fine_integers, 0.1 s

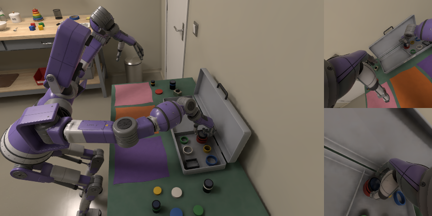R 769 -175 862, 0 0 -100, 98 -18 0, 53, tips 15 13 124, 24 81 125, 6 81 126, -10 40 66. L 440 108 1166, 0 0 -100, -100 0 0, 96, tips 15 12 123, 21 -106 124, 4 -106 125, -13 -107 122. Base. Camera 437 -832 1613, 14 76 -64, 98 -18 0
76862,-17530,86165,24099,20103,21,5297,1537,1269,12444,2415,8060,12538,623,8072,12552,-988,4005,6571,44037,10841,116620,22166,-22225,12,9600,1504,1202,12308,2108,-10565,12424,399,-10619,12530,-1252,-10691,12154,0,0,0

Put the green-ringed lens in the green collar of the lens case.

75446,-18986,89168,24212,20018,-33,5311,1540,1201,12445,2413,8080,12539,619,8079,12548,-987,4008,6576,43994,10851,116639,22164,-22230,16,9600,1504,1202,12308,2108,-10565,12424,399,-10619,12530,-1252,-10691,12154,-13,-20,0
